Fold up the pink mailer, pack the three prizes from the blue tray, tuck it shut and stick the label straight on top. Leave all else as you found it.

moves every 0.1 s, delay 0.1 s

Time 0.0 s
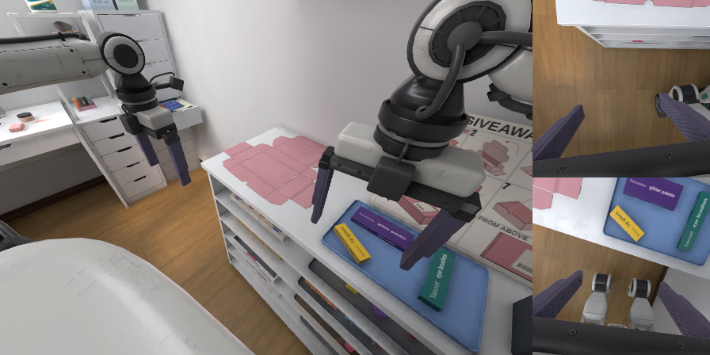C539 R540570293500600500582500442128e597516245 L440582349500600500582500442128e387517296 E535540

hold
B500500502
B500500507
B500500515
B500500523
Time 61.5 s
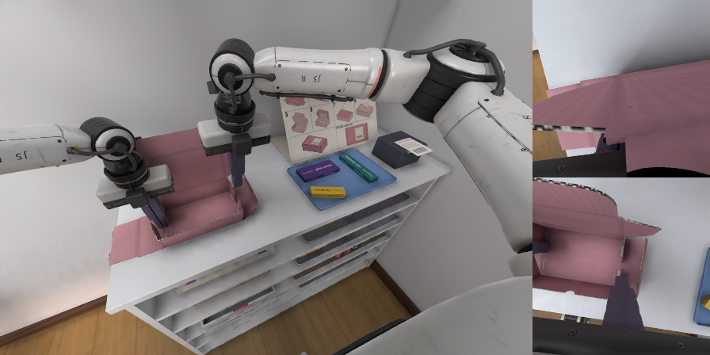C541 R485588338493599510591502541000e566522321 L435611325498600506592500539001e401520259 E478542

R497525504
R499513503
R498509506
R498508507
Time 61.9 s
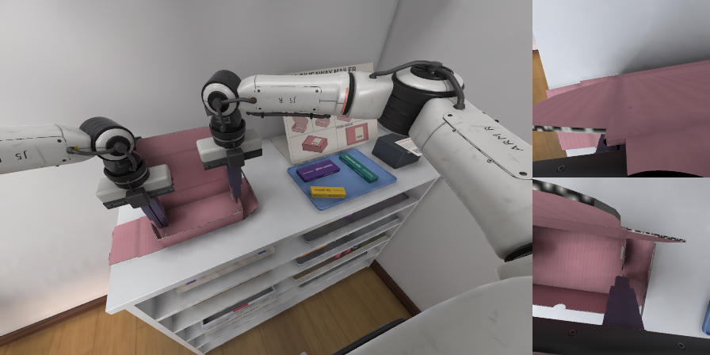C541 R483597340497600506591500541000e559528322 L435611325498600506592500539001e402520259 E478542

R497508506
R497508505
R497509505
R498508505
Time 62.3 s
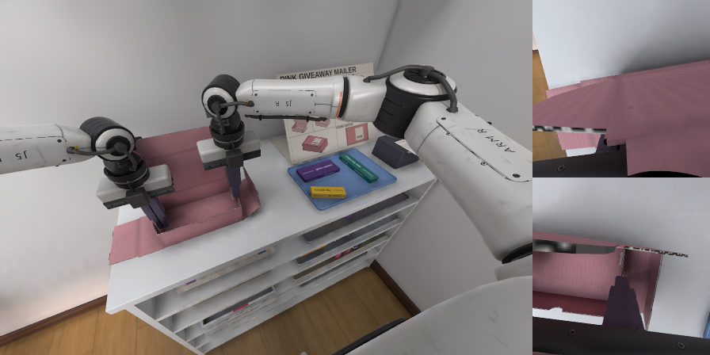C541 R482600342497600506591500540000e557530322 L435611325498600506592500539001e402520259 E478542

R498508505
R498507504
hold
hold
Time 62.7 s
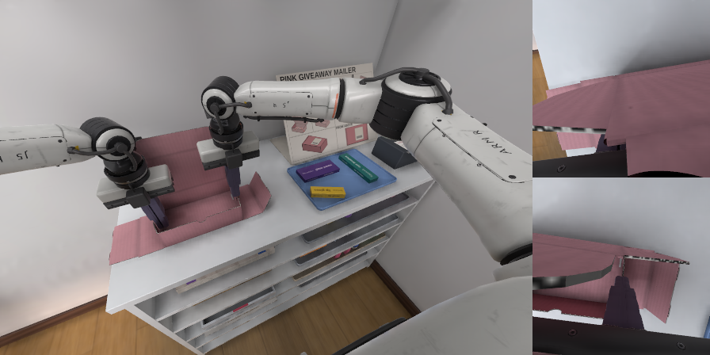C541 R482600343497600506591500541000e556530323 L435611325498600506592500539001e402520259 E478542

hold
hold
R499507502 L500506500
R499508501 L499504501498501499512
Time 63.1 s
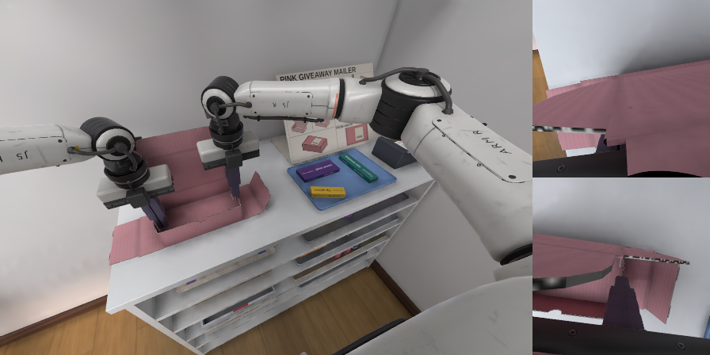C541 R482600343497600506591500541000e556530323 L435611325498600506592500539001e402520259 E478542

L499503501
hold
hold
hold
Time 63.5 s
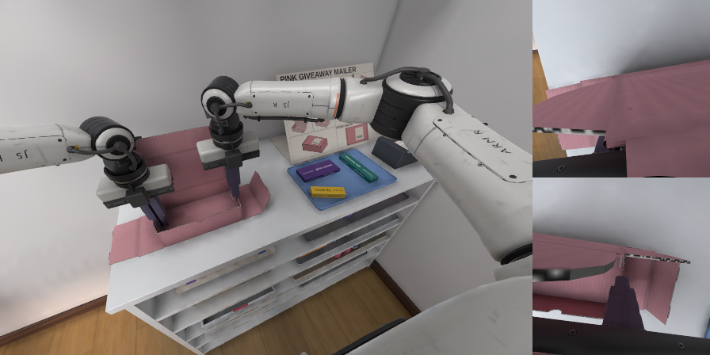C541 R482600343497600506591500541000e556530322 L435611325498600506592499539012e402520259 E478542

hold
L498503501499500500533
L496501501
L494500501500500500500
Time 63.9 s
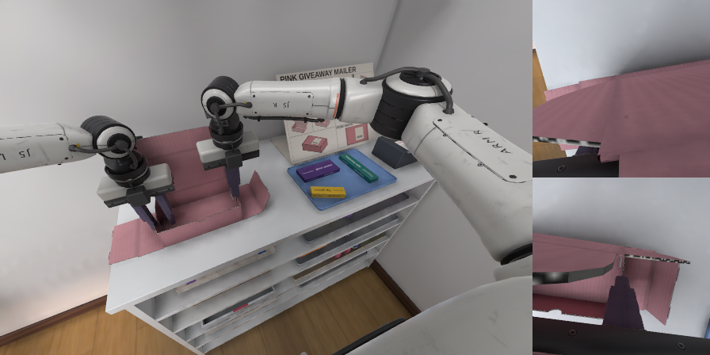C541 R482600343497600506591500541000e556530322 L435611325498600505592500538043e402521259 E478542

L495499501
L499499501501500500500
L501500500505499503500
L501500498510498505500
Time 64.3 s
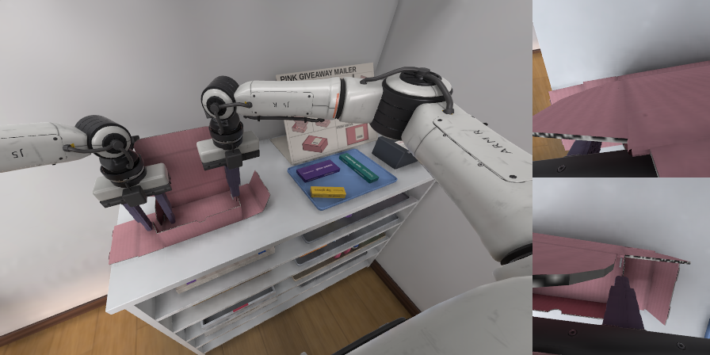C541 R482600343497600506591500541000e557530322 L434610325498600506592499539046e401520258 E478542

L502500496512498506500e495484490
L503501496511499505500e498484492
L504502498507499503500
L503502500502500501460
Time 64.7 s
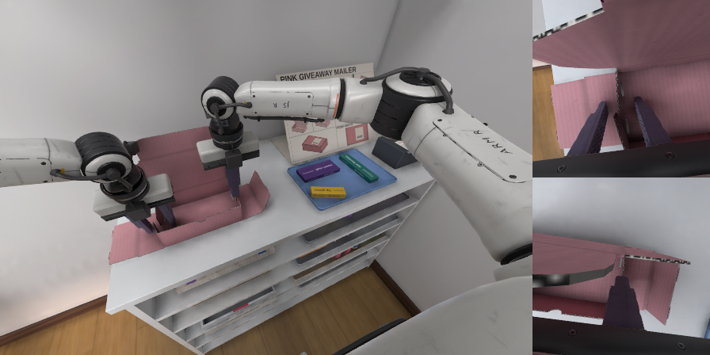C541 R482600343497600506591500541000e556530322 L435610323490597523591500541046e399514255 E478542

L502502501500500500460
L501503501499500500460
hold
L499502500499500500468
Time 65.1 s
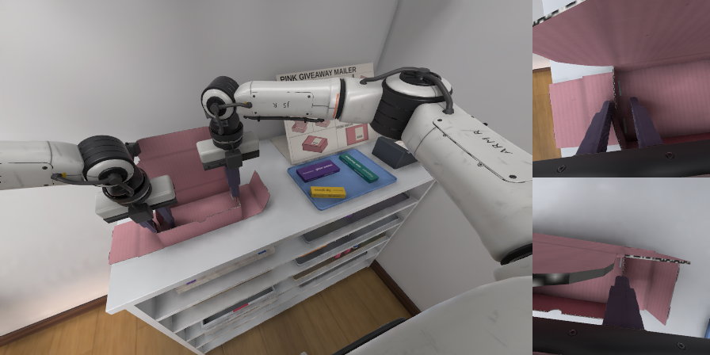C541 R482600343497600506591500541000e556530322 L436610323489597524591500541021e400513255 E478542

hold
R500506501 L499503501
R500498501 L500507501
R501486501500500501500 L500510502
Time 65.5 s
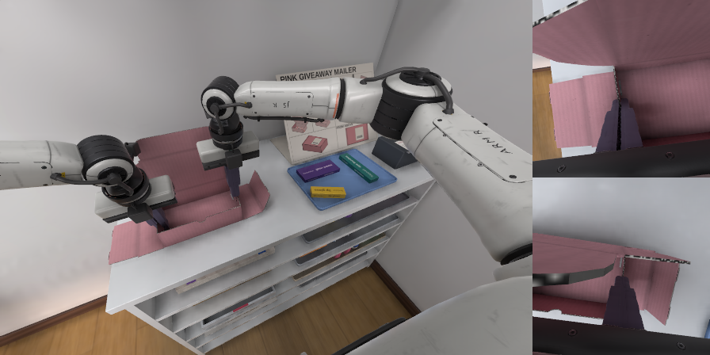C541 R482600343497600506591500541000e557530322 L436610323489597524591500541002e400514255 E478542

R502462501501500503500 L500511502
R507447503501499506500
R523463513500498514500
R541491523498497521500
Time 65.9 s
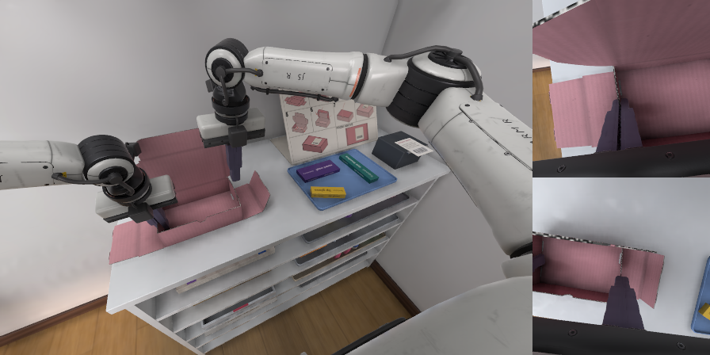C541 R484584344489599508591506542000e561524322 L436610323490597523591500541001e400514255 E478542

R544520524497496525500e584532484
R534538518497495526500e573538477
R515551509495494526500e551541477
R500553502494494523500
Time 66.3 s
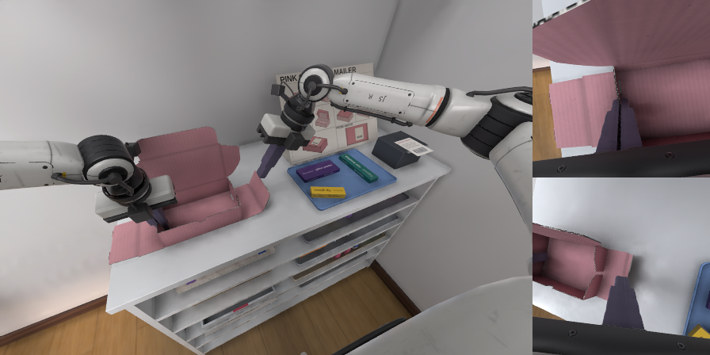C541 R500593352454589502579540546000e594536316 L436610323489597523591500541001e400514255 E478542

R496535501496497514500
hold
R491525495
L500511501
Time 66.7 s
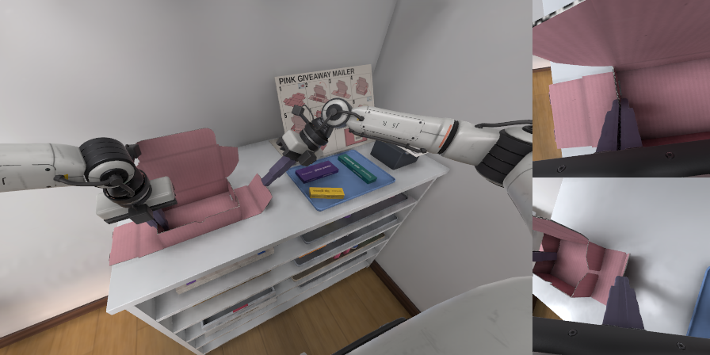C541 R502601355437578497568556547000e603546311 L435611324489597523591500541001e399515256 E478542

R487523493
R484524492498499498500
R471533486496497500500
R459542480494496502500 L501511502
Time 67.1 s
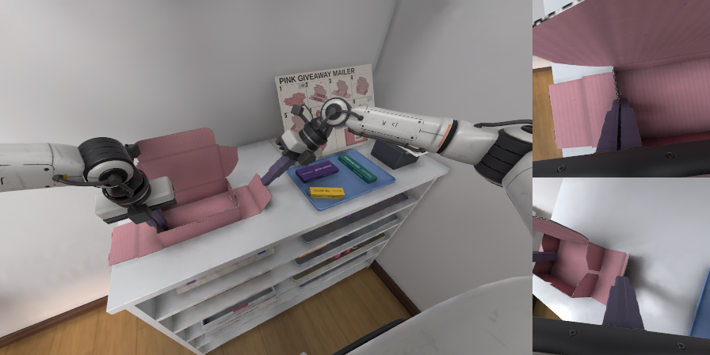C541 R501600355437578497568557547000e602546311 L434611324489597523591501541001e399515256 E478542

R498504503499500500500 L499503503
R516510512
hold
R496501498 L501503501
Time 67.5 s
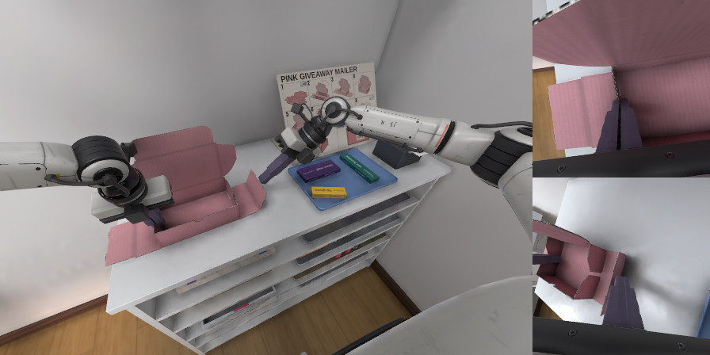C541 R499600354435576495566559546000e602547310 L434610323489597524591500541001e398514253 E478542

hold
hold
R506504502501501493500 L500506500
R510507504502501486500 L499508499
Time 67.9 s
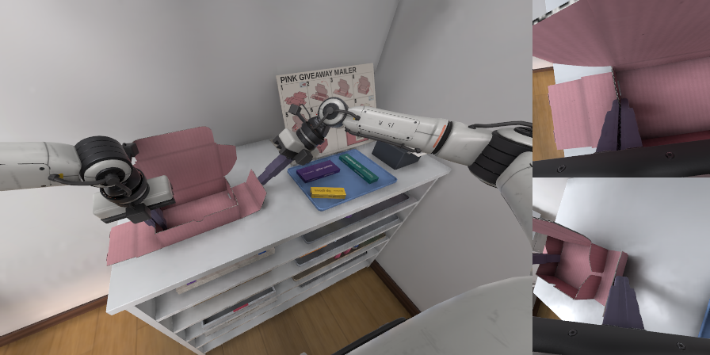C541 R500601354439579497569555547000e601546311 L434611323489597524591500541001e399514254 E478542

R510508505502502482500 L499509499
R510510505502503482500
R508510504503503483500
R506511503504502483500
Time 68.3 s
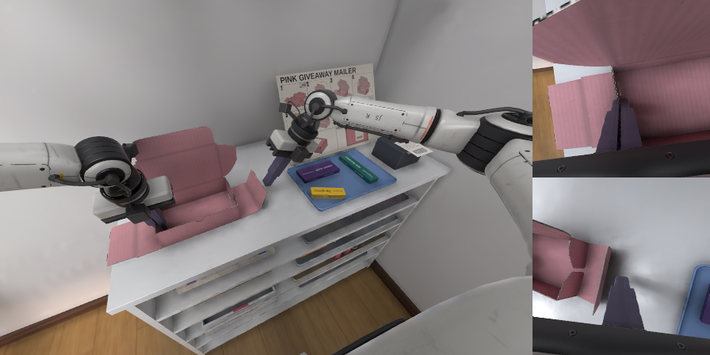C541 R504604356458591501581537546000e596542314 L434611323489597524591500541001e399514254 E478542

R503511502505502483500e476487511
R502511501505503483500e475488510
R501511501505503483500
R501511501505503484500
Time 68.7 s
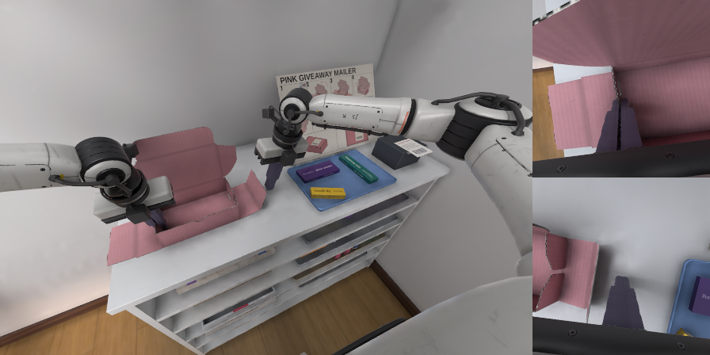C541 R506608357482598509589512544000e587538319 L434611323489597524591500541001e399514254 E478542

R500510500505502491500
R497509499504501498500
R491506496502500501500
R483502494
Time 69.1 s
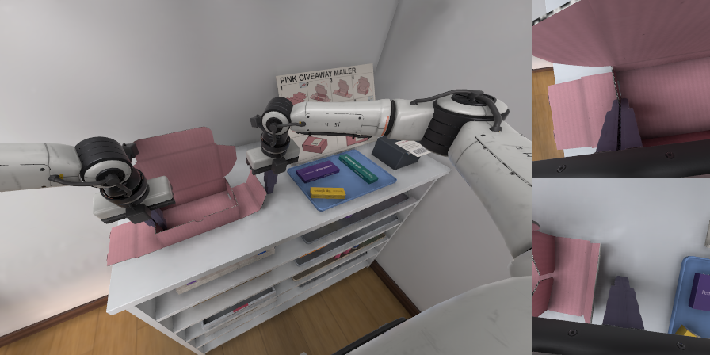C541 R505612356494599516591499542000e580537321 L434611323489597524591500541001e399514254 E478542

R479502491
R479502491
R483502492
R486502494500500502500
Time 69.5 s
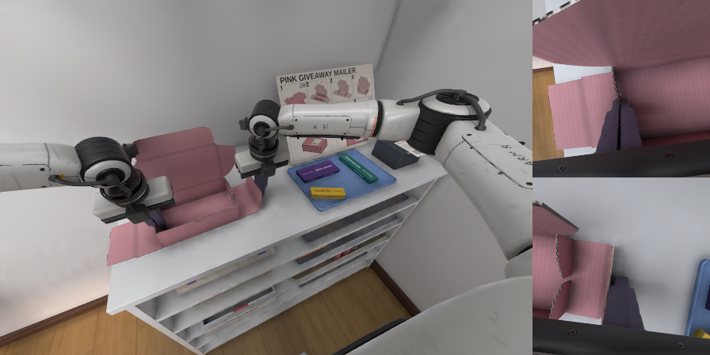C541 R497612353493598516590499543000e574537322 L434611323489597524591500541001e399514254 E478542

R491500497502498508500
R495497499503497514500
R497496499498496517500
R497496499494495517500
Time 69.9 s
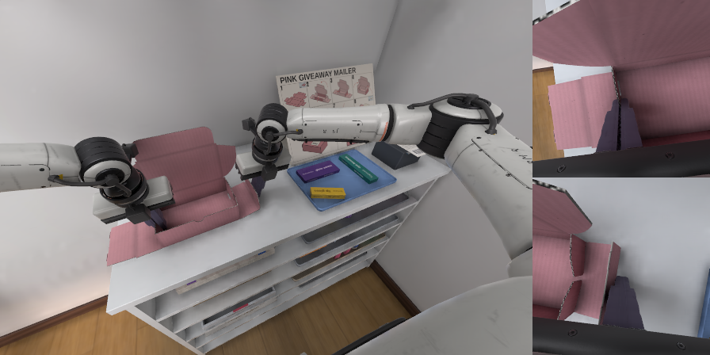C541 R495611352479596518589510545000e579539321 L434611323489597524591500541001e399514254 E478542

R496496499492495516500
R496496499492495516500
R497496500493495516500
R498496500493496516500
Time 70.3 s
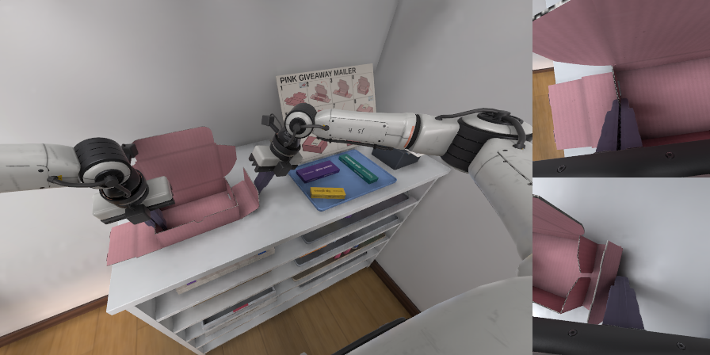C541 R494609351455589505579537549000e591543317 L434611323489596524591500541001e399514254 E478542

R497495500493496515500
R495494499493496514500
R490492497493496515500
R486491495493496515500
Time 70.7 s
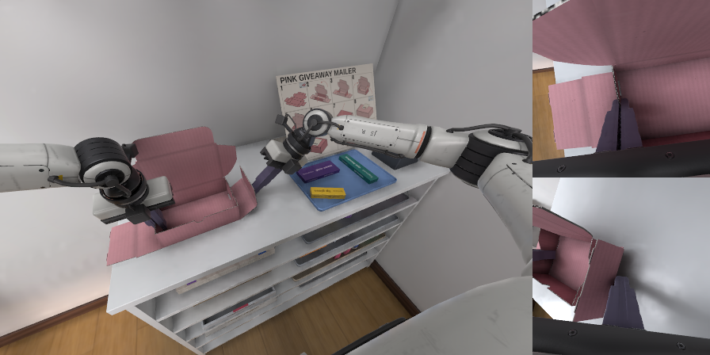C541 R492606351436577492565559548000e596549314 L434611323489596524591500541001e399514254 E478542

R484491494496497509500
R485492494499499503515
R488496496
R492501499500500500525e495497503
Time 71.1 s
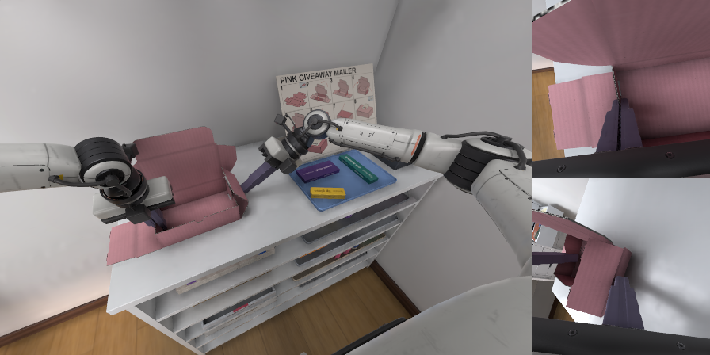C541 R486602348428568487556568547000e595552313 L434611323489596524591500541001e399514254 E478542

R494503500
R496501500500500500508
R498498501
R498494501
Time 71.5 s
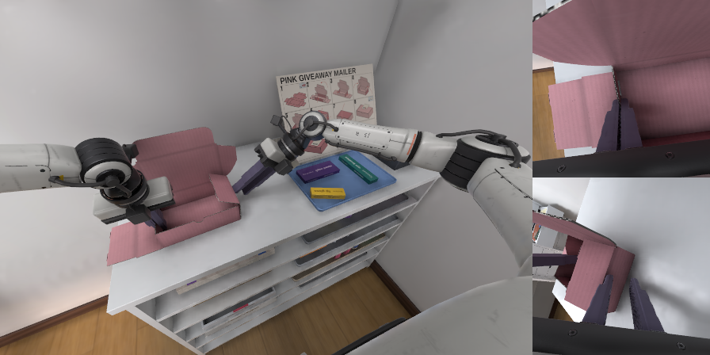C541 R484602347428569487556568547028e594552314 L434611323489596524591500541001e399514254 E478542

R498491500
R497491499
R495492499
R492494497
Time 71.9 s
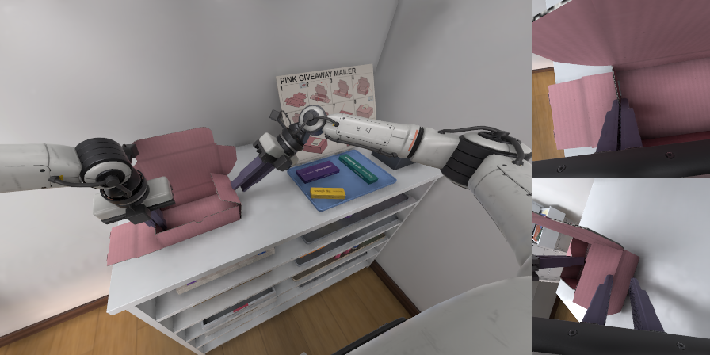C541 R483598347428569487556568547028e594550315 L434611323489596524591500541001e399514254 E478542

hold
R498500500
hold
hold
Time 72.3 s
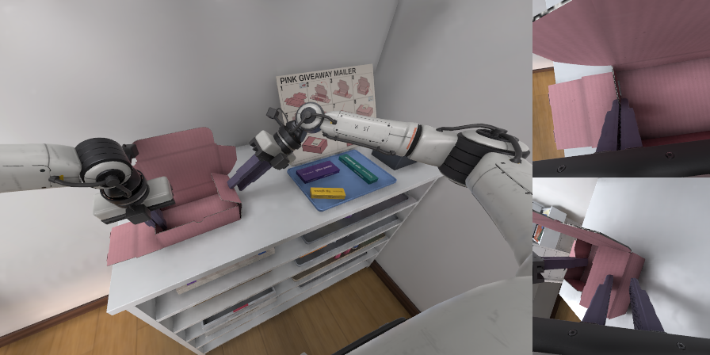C541 R481597346428569487556568547029e593550315 L434611323489596524591500541001e399514254 E478542

R492503493501501498506
R486505487503502495511
R488507488507503492500
R494507494512504490514
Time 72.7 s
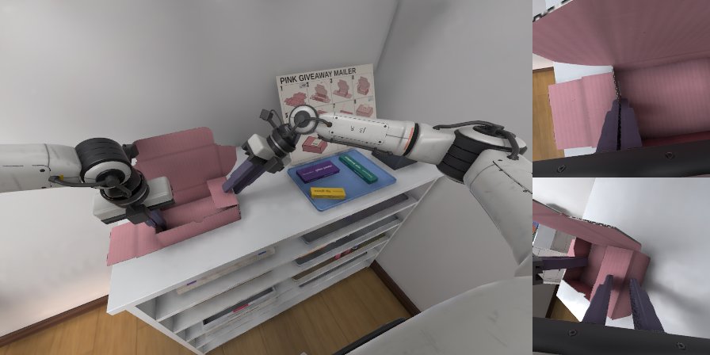C541 R478598343432572491560563548038e591549316 L434611323489596524591500541001e399514254 E478542

R497507497515505490500
R497508497515506490500
R498509497514506490500
R499509498514506490493
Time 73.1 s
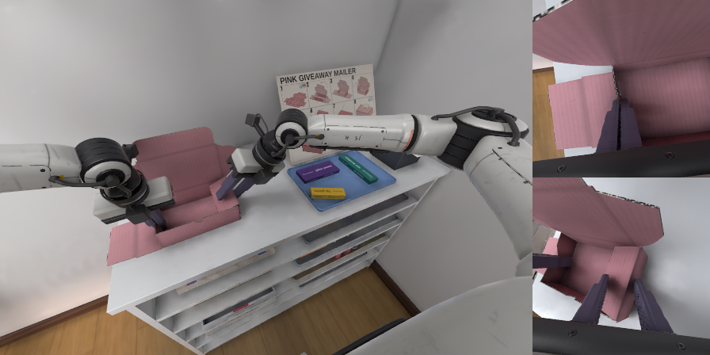C541 R476601341443581513573542555043e588543318 L434611323489596524591500541001e399514254 E478542

R501508500514507491500
R502507501514508491485
R503506501514509491500
R502505498514508492490e474495506
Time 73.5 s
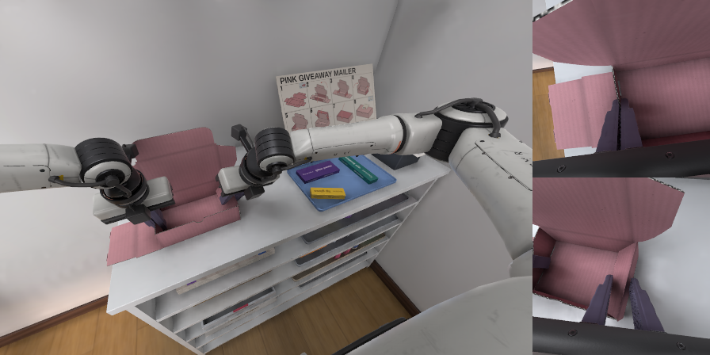C541 R477604341458583537583519552029e581540320 L434611323489597524591500541001e399514254 E478542

R504504500513508492490
R503503499511508493489
R504503501507505496500
R503502500503501500496
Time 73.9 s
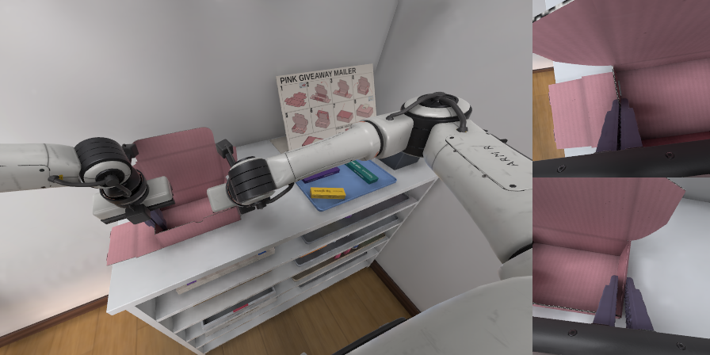C541 R479604341473577557591500543012e569538322 L434611323489597524591500541001e399514254 E478542

R503502501
hold
hold
L500509499499499501523
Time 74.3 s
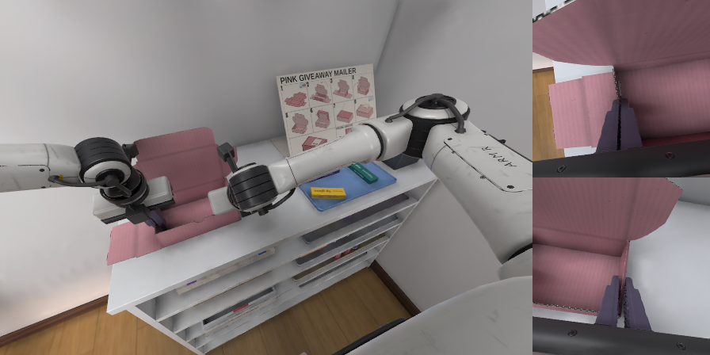C541 R480604341472576559590500543009e569539322 L434611323489597524591500541001e399514254 E478542

hold
hold
R501502501500500499500 L500509499499500500500
hold
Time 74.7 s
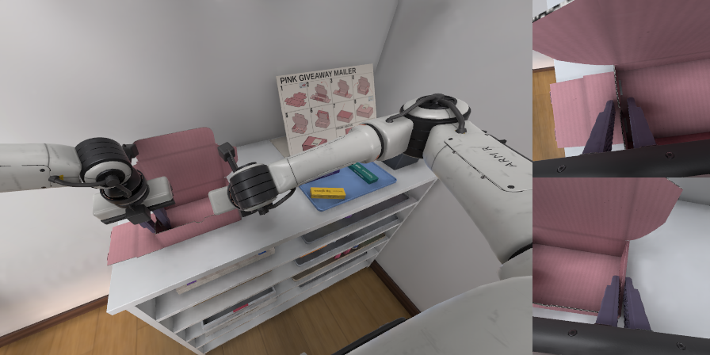C541 R480605341472576559591500543008e570539322 L434611323489597524591500541022e399514254 E478542

L500509500
hold
hold
hold
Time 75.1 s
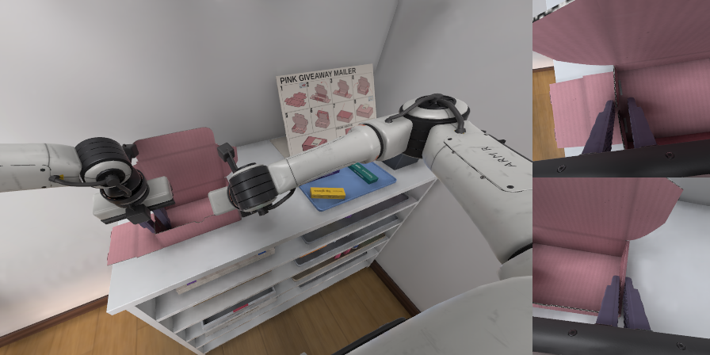C541 R480605341473576559591500543008e569539322 L434611323489597523591500541023e399514254 E478542

hold
hold
hold
hold
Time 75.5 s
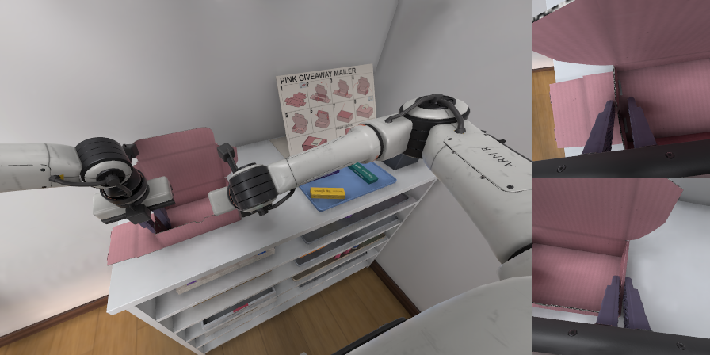C541 R480605341473576559591500543008e569539322 L434611323489597523591500541023e399514254 E478542

hold
hold
hold
R500501500499500500495
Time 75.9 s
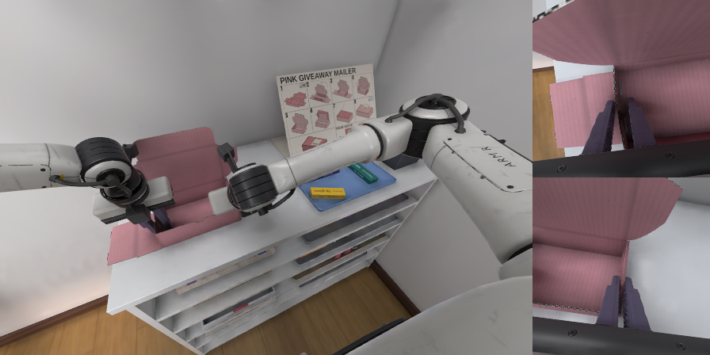C541 R480605341473576559591500543007e569539322 L434611323489597523591500541023e399514254 E478542

hold
hold
hold
hold
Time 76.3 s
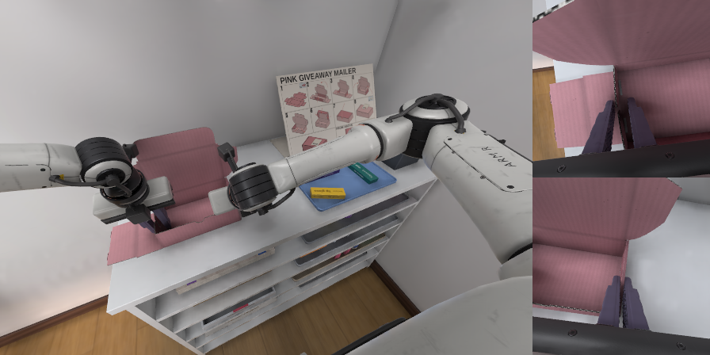C541 R480605341473576559591500542005e569539322 L434611323489597523591500541023e399514254 E478542

hold
L503484494
L506459489
R500501500 L507441488
